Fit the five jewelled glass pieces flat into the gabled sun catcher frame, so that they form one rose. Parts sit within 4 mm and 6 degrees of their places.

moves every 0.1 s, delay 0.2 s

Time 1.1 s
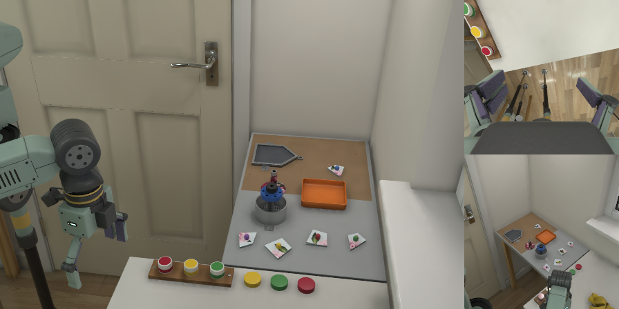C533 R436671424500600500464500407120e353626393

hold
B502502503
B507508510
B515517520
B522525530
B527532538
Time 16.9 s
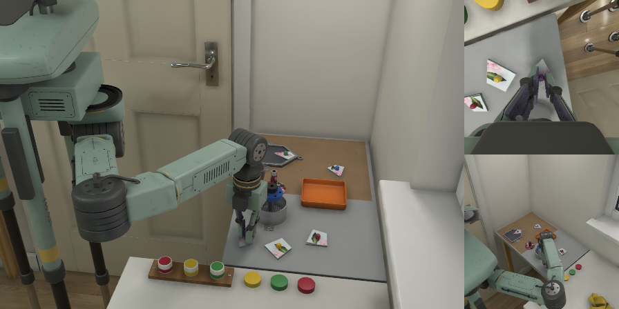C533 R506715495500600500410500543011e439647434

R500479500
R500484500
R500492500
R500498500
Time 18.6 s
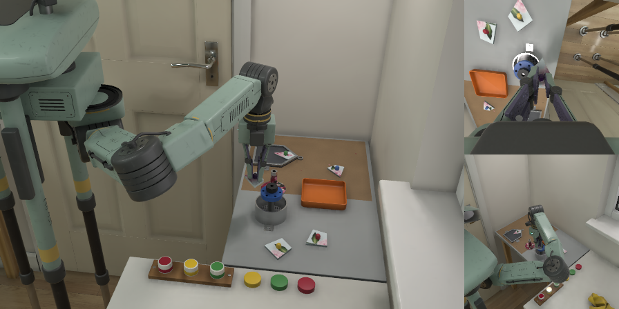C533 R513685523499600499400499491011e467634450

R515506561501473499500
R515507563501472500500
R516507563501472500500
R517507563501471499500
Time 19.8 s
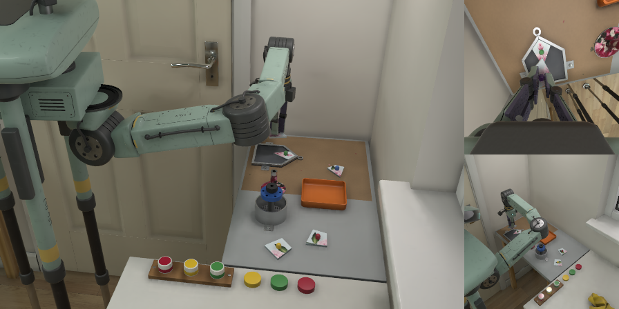C533 R531702596499600499466499406011e507647511

R501517499
R501507499
hold
R499501500
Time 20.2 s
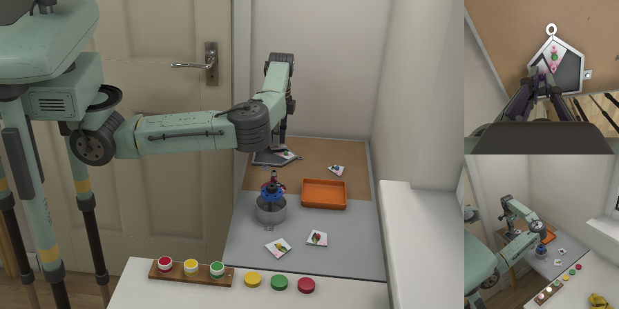C533 R532712598500600500468500405011e507651510

hold
hold
R500501500
R500502499500499500500
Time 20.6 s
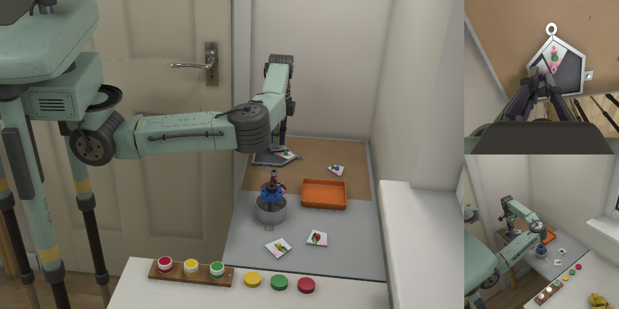C533 R531712598500600500468500405011e507651510

R501504499
R501505500
R502504501
R503503501
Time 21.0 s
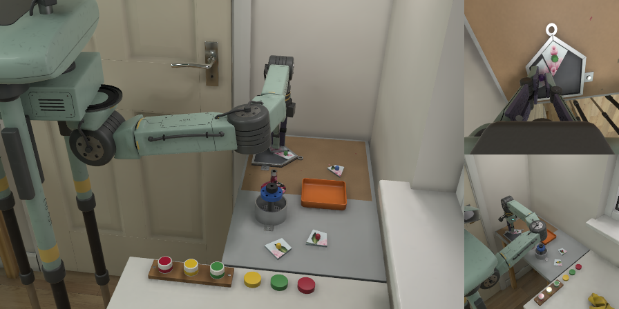C533 R532714597500600500469500405011e507652510

R503502500500501500500
R503502500
hold
hold
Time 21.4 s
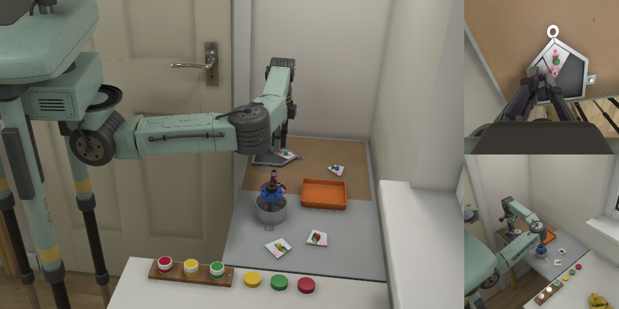C533 R533715598500600500468500405011e507652511

R500501500
hold
R500501500500500500510
R500500500500500500505
R500499500500500500509
hold
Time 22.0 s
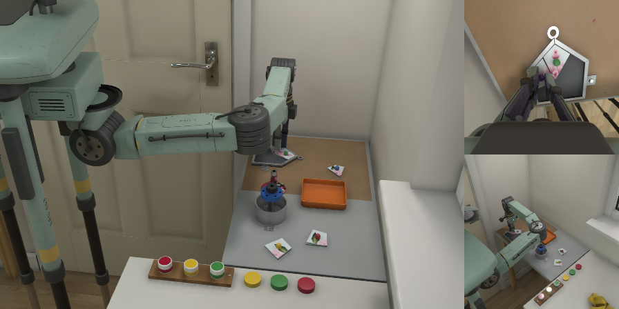C533 R533715598500600500468500405016e507652511

R500498500
R500493500
R504486498
R518482488500498500500
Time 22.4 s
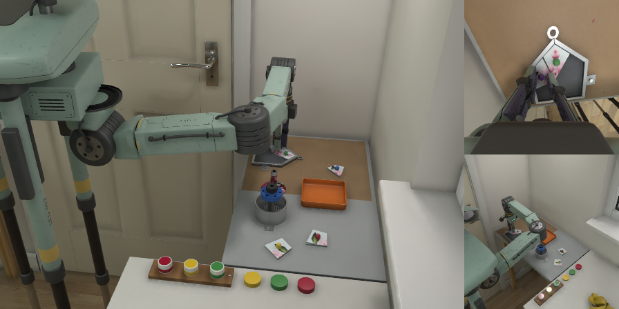C533 R533712598500600500468500405020e507652511

R535482476500496500518
R548485468500495500500
R553488465500495500500
R555489464499494500500
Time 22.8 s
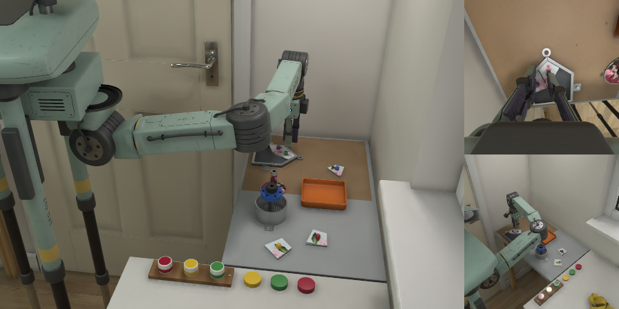C533 R545706589500600500472500404026e507649508

R554490465500494499500
R545494470500495499500
R536498475500496499500
R523503485
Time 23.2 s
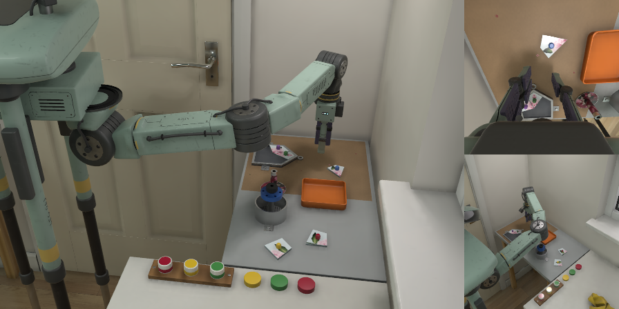C533 R567702575499600501480500402038e507649508

R513506492499499499500
R505505498
hold
hold
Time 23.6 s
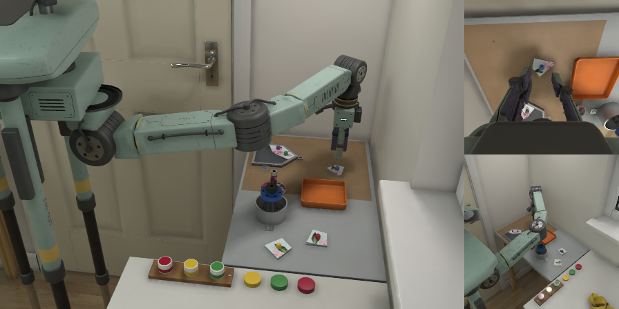C533 R574704571500600500482500402038e507650511

R500500500
R500501500500500500483
R500508499
R500515499
R500523499
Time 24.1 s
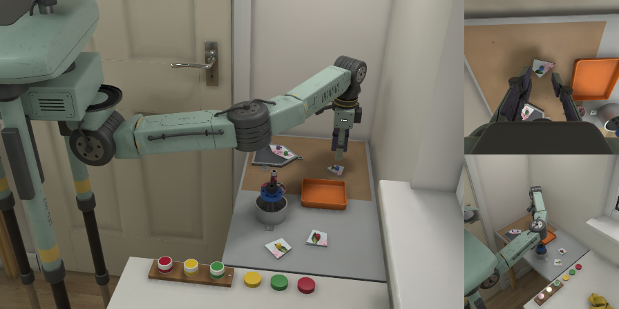C533 R574705571500600500482500402035e507650510

R500526500
R500521500
R500513500
R500506499
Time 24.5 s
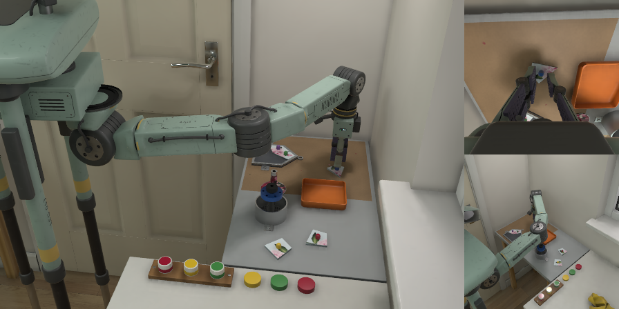C533 R574713570500600500482500402021e508655510

hold
R500500500
R500500500500500500486
hold
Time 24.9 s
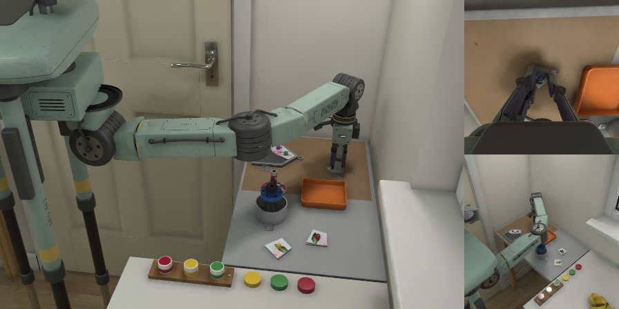C533 R574716570500600500482500402021e508656509

hold
hold
hold
hold
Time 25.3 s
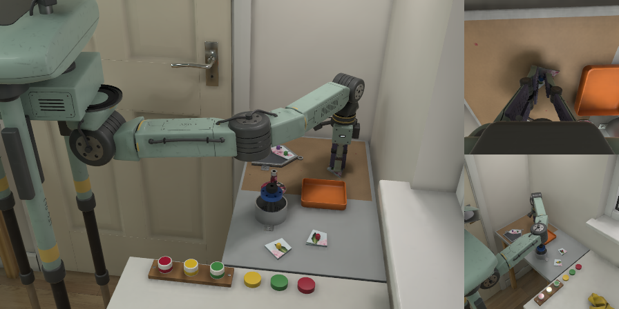C533 R574716570500600500482500402011e508656509

R500499500500500500496
R500496500
R500491500
R500483500
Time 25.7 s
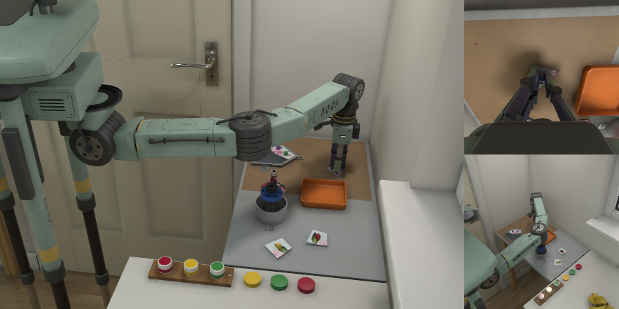C533 R574715570500600500482500402011e508655509

R500477501
R500478501
R500484500
R500493500
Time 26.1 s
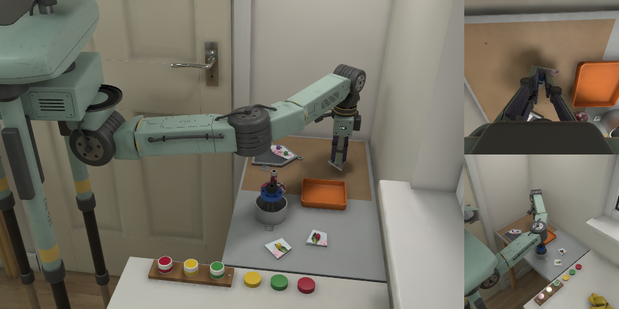C533 R574706570500600500482500402011e507651510

R500498500
hold
hold
R494500502500504500500
R489500503500509500500
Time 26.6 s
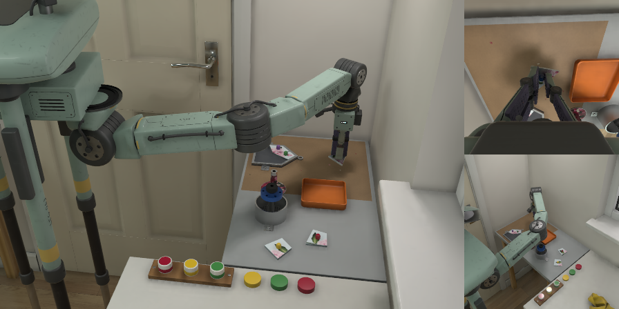C533 R574705570500600500482500402011e507650510

R485500505500518499500
R484500505500527500500
R483500505500533500500
R483499505500537501500
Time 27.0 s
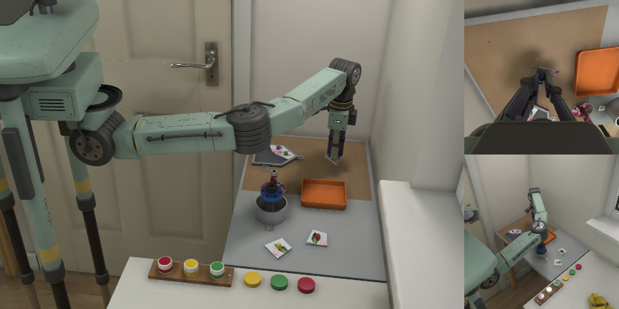C533 R568705572501600500459500409011e507650506

R483499505501539500500
R483500506501539500500
R483501506500539500500
R483500506500539501500
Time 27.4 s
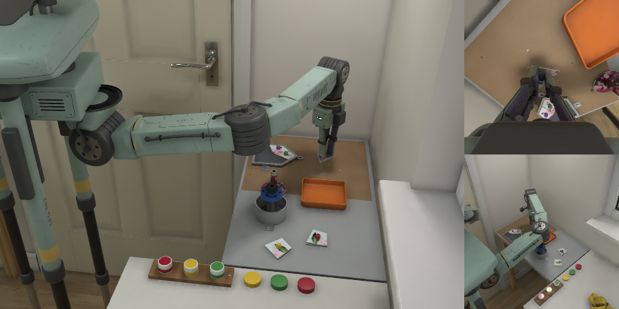C533 R562705574501600500421501438011e506648503

R482499506500538501500
R483499505500538500500
R483500505500538500500
R483500505500539500500
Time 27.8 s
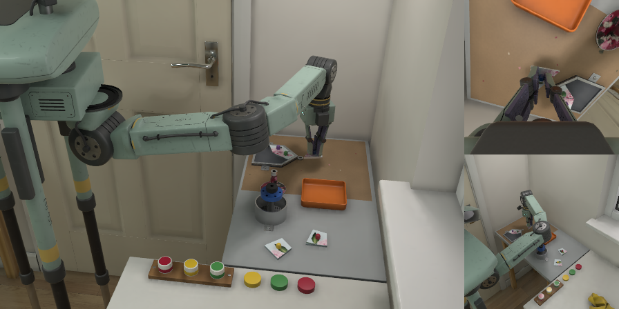C533 R555705576500600500401500490011e505645501

R483500505500539500500
R483500505501539500500e499497496
R483500506501538501500
R483500506500538501500
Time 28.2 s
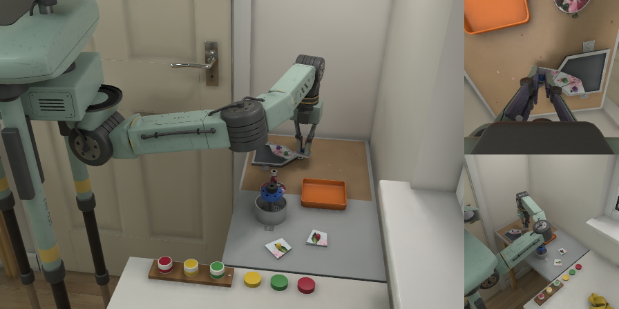C533 R547705579501600500414501551011e504643499

R483500505500538500500
R483500505500538500500
R483500505500538500500
R483502506500535500500
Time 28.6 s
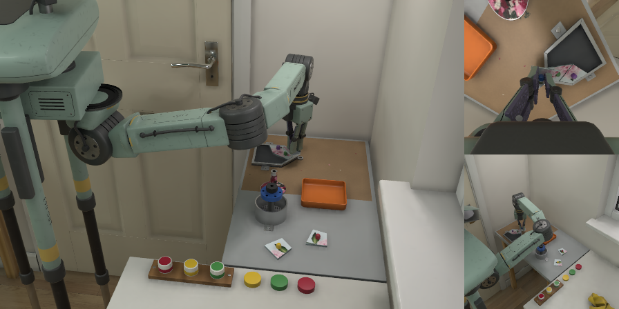C533 R540705581501600500448500586011e503640498

R482508506500525500500
R482514505500516501500
R488516504500508501500
R496513502
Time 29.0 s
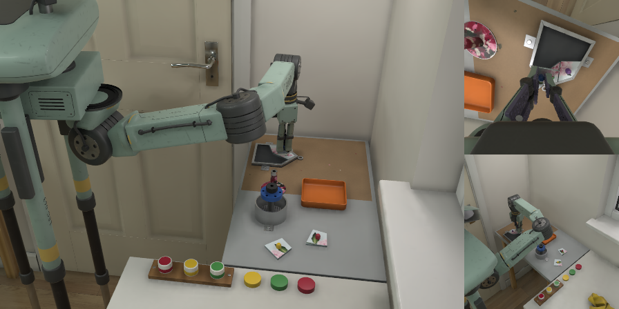C533 R533708583501600500489501599011e503638499

R500507500
hold
hold
hold
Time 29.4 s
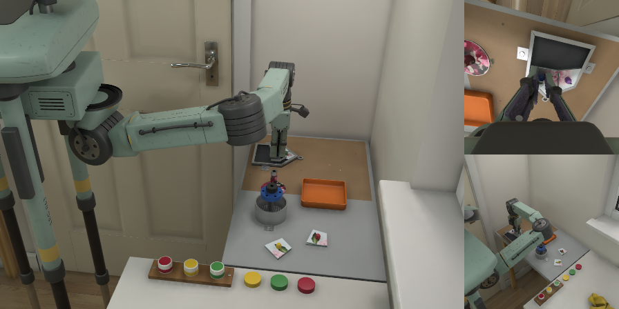C533 R531712584500600500494500600011e503640499

R500500500
R500501500
R500503500
R500505500
R500505500
R501504499
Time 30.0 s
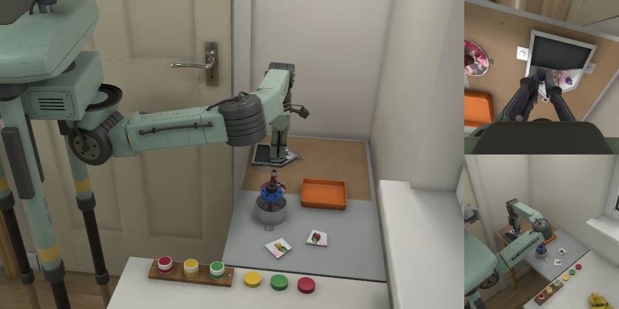C533 R531714584500600500493500600011e503640499

R502503498
R503503498
hold
hold
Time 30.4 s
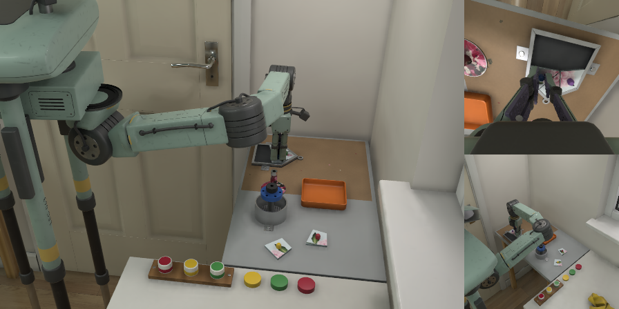C533 R531715583500600500493500600011e503641499

hold
R500499499500500500510
R500498499500500500509
hold
hold
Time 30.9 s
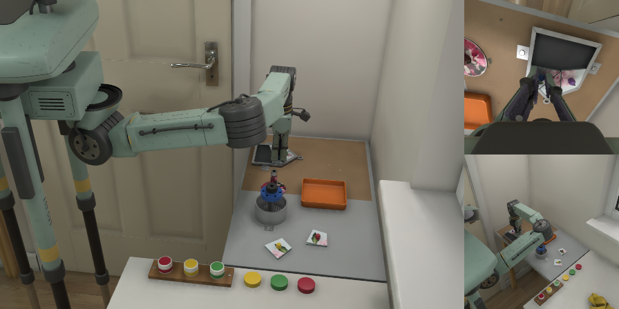C533 R532714583500600500493500600017e503641498

hold
R500499500
R500493500
R500485500
R500468496500501500500
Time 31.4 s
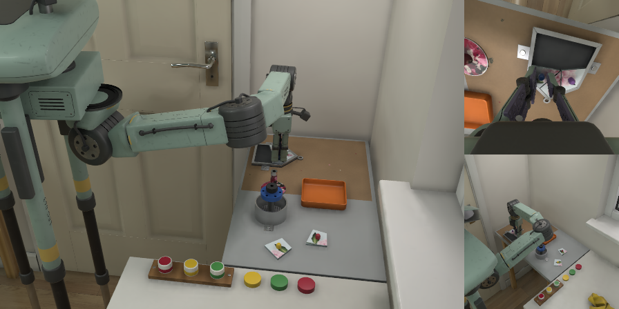C533 R532713583500600500493500600020e503640498

R499455490500502500518
R498452474500504500500
R497459457500506500500e484493463
R496474444500507500500e481506451
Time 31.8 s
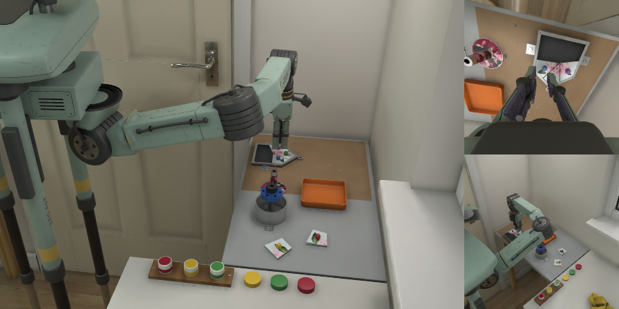C533 R531695575501600500498500600029e499632493

R496488437500507501500
R496494434500506501500
R495496432500507501500
R495497433499507500500
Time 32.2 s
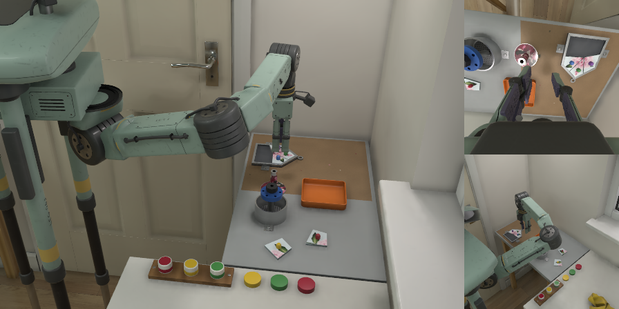C533 R530689553501600501506499600038e489633472

R495498434499507500500
R495497433499507501500
R495497435500506501500
R495498434500506501500
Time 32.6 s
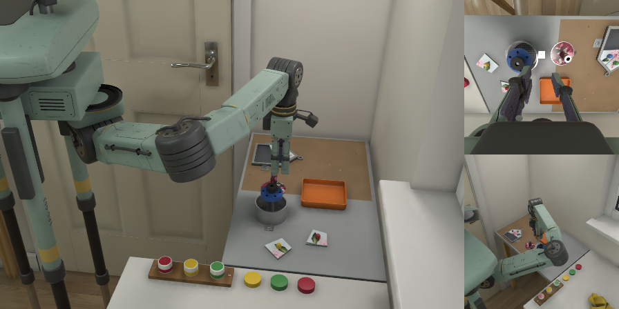C533 R528687525501600500517500599038e472633453

R495501433499507500500
R496511438499507500500
R496523448500506501500e470510483
R498532465500504501500
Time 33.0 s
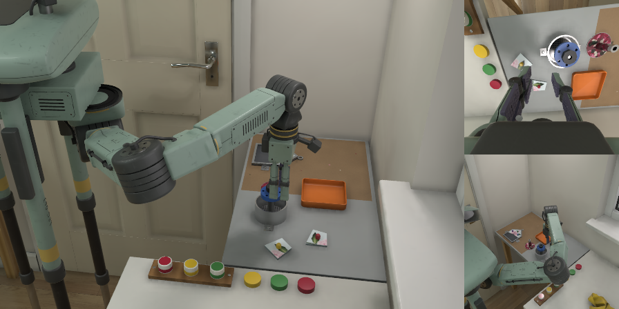C533 R526689497501600500526499597038e455636441

R499534480499503500500
R499527494
R500518498
R500508500
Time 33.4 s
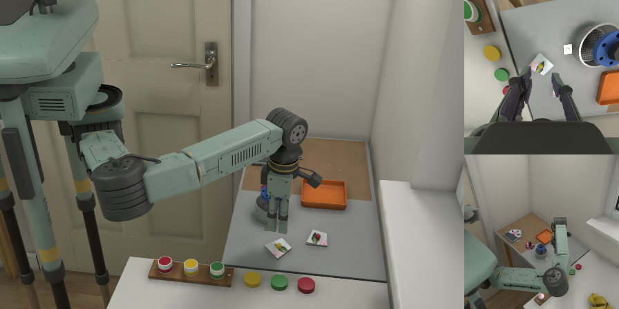C533 R525701487500600500530500595038e449642438

hold
hold
hold
R500508500500500500483
R501516501
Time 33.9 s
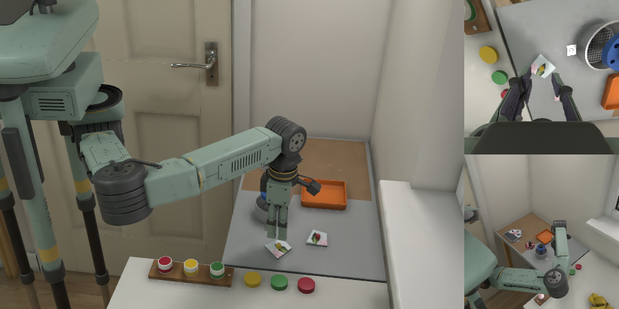C533 R525704487500600500530500595038e449642438

R501523501
R500525500
R499521500
R500513500
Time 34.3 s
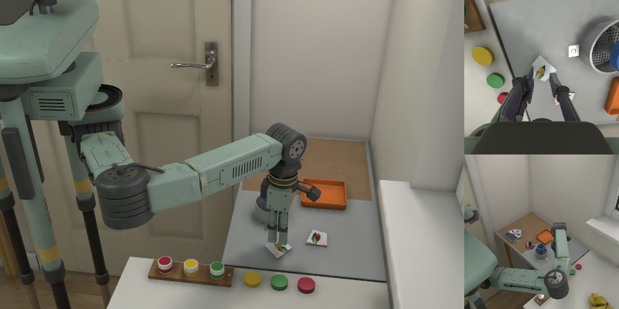C533 R525711487500600500530500595022e450646437

R500506500
hold
hold
R500499500500500500486
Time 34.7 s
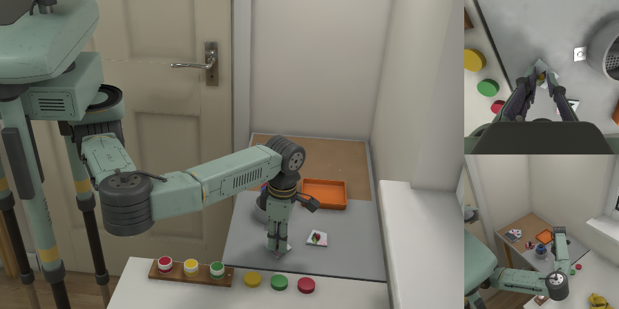C533 R525716487500600500530500595021e450648437

hold
hold
hold
hold
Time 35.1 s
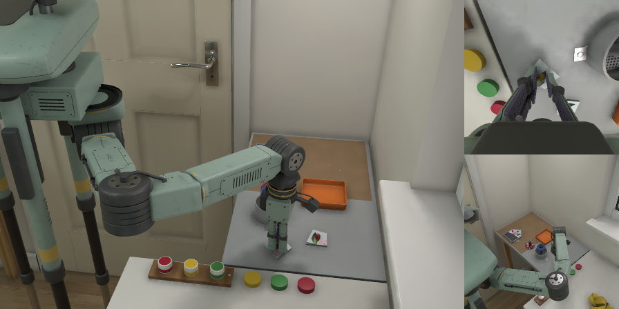C533 R525716487500600500530500595011e450648437

hold
R500500500500500500496
R500496500
R500491500
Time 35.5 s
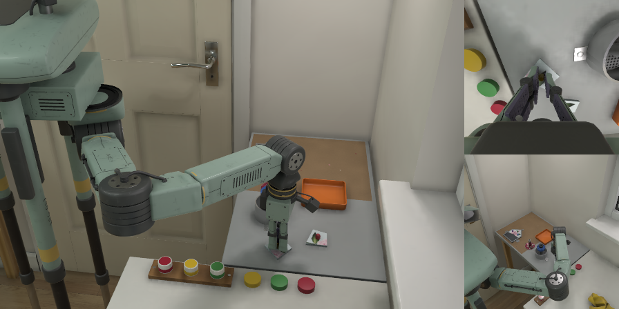C533 R525716487500600500530500595011e450648437

R500483500
R500478500
R500479500
R500484500
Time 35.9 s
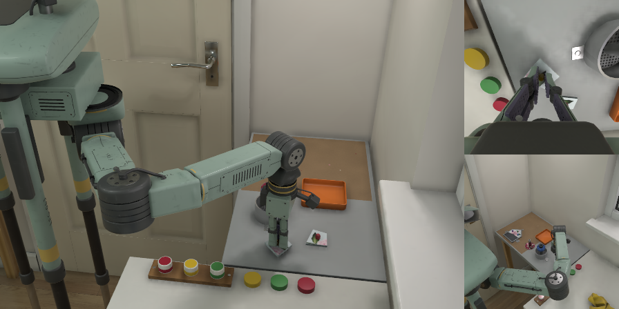C533 R525711487500600500530500595011e450645437

R500492500
hold
R500500500
hold
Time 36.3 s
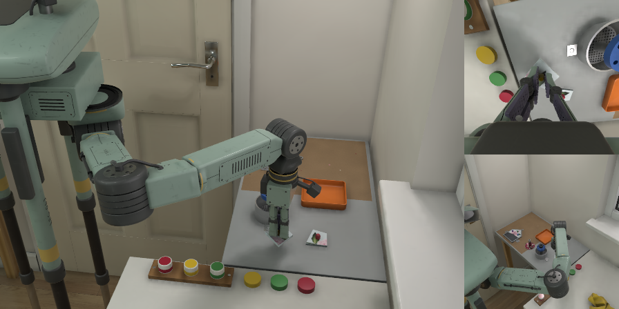C533 R525705487500600500530500595011e450643438

R500499500
R500492501500499500500
R500483502500497500500
R500468508500489500500
R500458517500479500500
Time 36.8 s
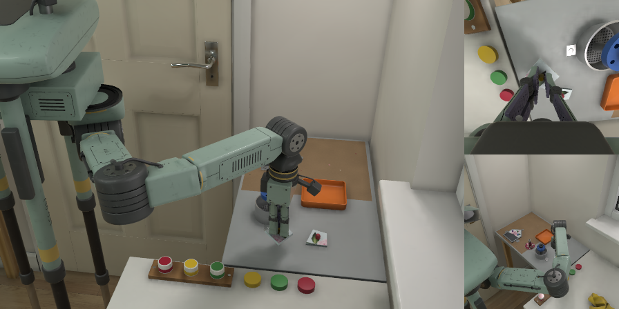C533 R525702488500600500528500596011e450641438

R499463533500470500500
R498474547500464500500
R497487557500460500500e535501517
R498495560500459500500e539506520
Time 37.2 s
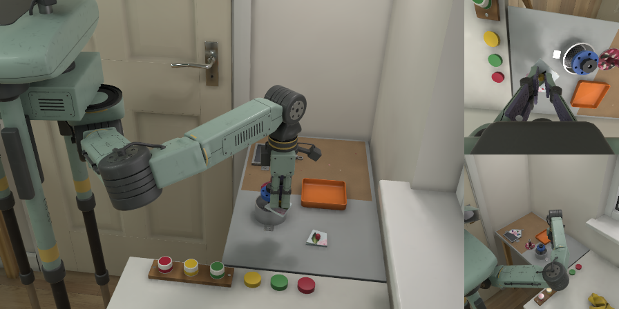C533 R525686503501600500481500598011e456636442

R498501559500461501500
R498501559501461500500
R497501559501461500500
R497502558501462500500
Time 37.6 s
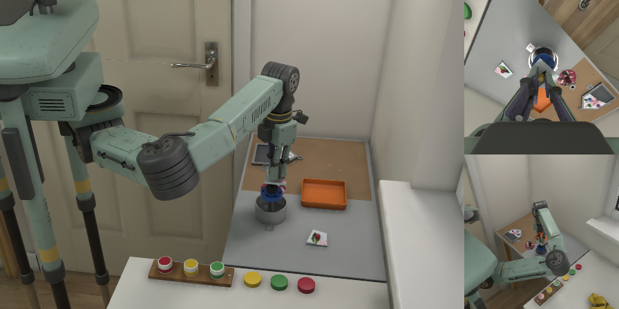C533 R524686526500600500435500576011e473638452

R498502559500461500500
R498502558500461500500
R497502559501461500500
R497502559501461500500
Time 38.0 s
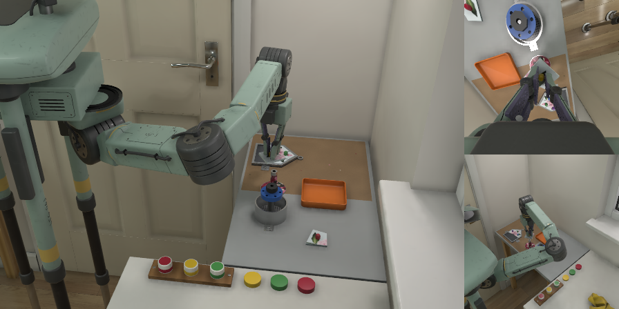C533 R522687553500600499402500522011e488639468

R498507559501460499500
R498514555501461499500
R498529546501465500500
R499541535500470500500
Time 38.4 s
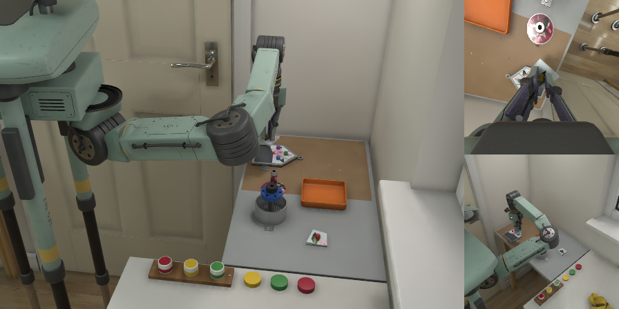C533 R521691578500600500406500465011e500642489

R500545520500481500500
R500540508501492499500
R500530501
R500518499
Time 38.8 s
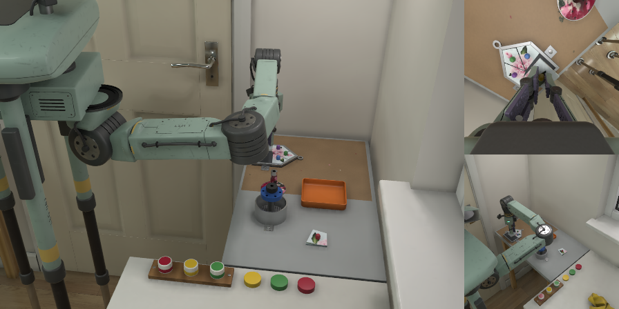C533 R521707585500600499417499444011e505652497

R500507499500500500500
hold
R500500500
hold
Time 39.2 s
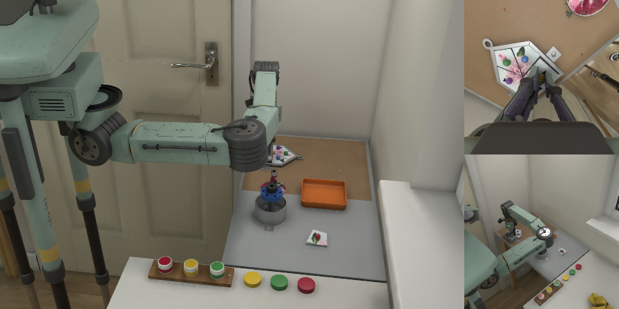C533 R521712585500600500418500443011e505654496

hold
R501501500
R501503500
R500504500
R500505500
R500504499
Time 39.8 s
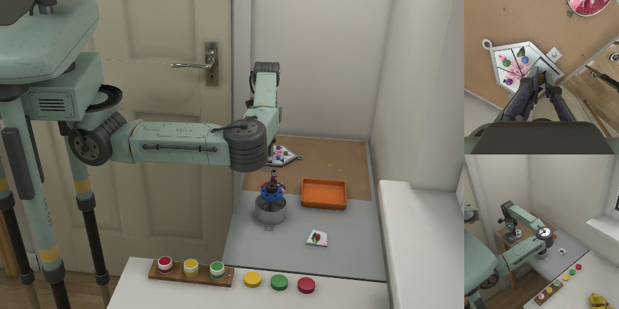C533 R521713585500600499418500443011e505654497

R500503499
R499502499
R499502500
hold
